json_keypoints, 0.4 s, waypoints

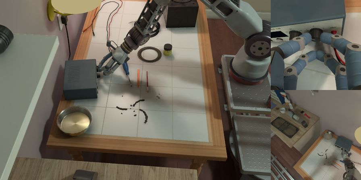R 983 -5 42, 68 33 -65, 23 -94 -24, 12, tips 19 -14 146, 18 15 146, -18 5 146, -18 -5 146. Base. Camera 753 1064 1088, 4 -67 -74, -100 -8 1
{"arm": {"points": [901.2, -45.2, 120.1, 979.1, 9.9, 45.7, 986.4, -20.5, 37.8], "thumb": [18.5, -13.7, 145.9], "index": [18.4, 14.6, 146.0], "middle": [-18.4, 4.5, 146.3], "ring": [-18.4, -4.6, 146.3]}, "base": [0.0, 0.0, 0.000]}

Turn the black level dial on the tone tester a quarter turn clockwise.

{"arm": {"points": [902.8, -60.2, 111.3, 979.2, 6.0, 45.9, 983.6, -11.2, 36.6], "thumb": [18.4, 15.8, 128.9], "index": [18.4, -25.7, 119.8], "middle": [-18.4, -36.1, 114.5], "ring": [-18.4, 36.1, 114.5]}, "base": [0.0, 0.2, 0.000]}
